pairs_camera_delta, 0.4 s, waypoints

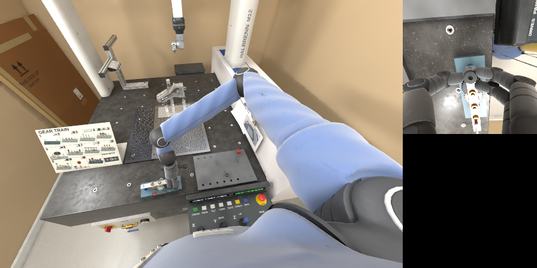R -156 267 837, 0 66 75, 4 75 -66, 22, tips 0 -24 158, 15 21 159, -15 21 159. Base. Camera 872, 0 -66 -75

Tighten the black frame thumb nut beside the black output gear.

position x=+1 y=+1 z=+0 rotation rx=-0.2 ry=-29.7 rz=-33.9 grip=+1 thumb thumb_x=+0 thumb_y=+1 thumb_z=+1 index index_x=+0 index_y=+1 index_z=+1 middle middle_x=+0 middle_y=+2 middle_z=+1 | base forward=+0 left=+0 turn_left=+0.0
